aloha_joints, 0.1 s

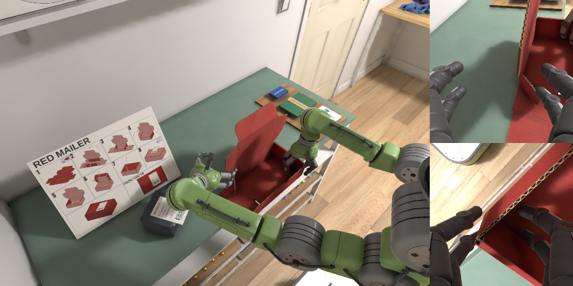R joints -15 -27 80 46 45 -122 10, 455 -89 836, -1 4 -100, 68 74 2, 46, tips 19 -32 146, 18 30 147, -18 31 146, -18 -30 146. L joints 25 -2 64 34 96 -114 35, 596 202 948, 36 -77 -53, -93 -35 -13, 99, tips 18 58 147, 18 -57 147, -18 -57 147, -18 58 147. Torso joints 711. Base. Camera 149 587 1703, 52 -44 -73, -64 -77 0
[0.436, -0.034, 1.120, 0.600, 1.678, -1.993, 0.607, 0.79, 0.018, 0.058, 0.147, 0.018, -0.057, 0.147, -0.018, -0.057, 0.147, -0.018, 0.058, 0.147, -0.258, -0.472, 1.404, 0.796, 0.777, -2.138, 0.176, 0.37, 0.019, -0.032, 0.146, 0.018, 0.030, 0.147, -0.018, 0.031, 0.146, -0.018, -0.030, 0.146, 0.711, 0.000, 0.000, 0.000]

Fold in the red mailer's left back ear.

[0.441, 0.014, 1.099, 0.587, 1.661, -2.087, 0.524, 0.79, 0.018, 0.058, 0.147, 0.018, -0.058, 0.147, -0.018, -0.057, 0.147, -0.018, 0.058, 0.146, -0.259, -0.505, 1.487, 0.793, 0.821, -2.211, 0.223, 0.36, 0.019, -0.031, 0.146, 0.018, 0.031, 0.147, -0.018, 0.031, 0.146, -0.018, -0.031, 0.146, 0.711, 0.000, 0.000, -0.001]
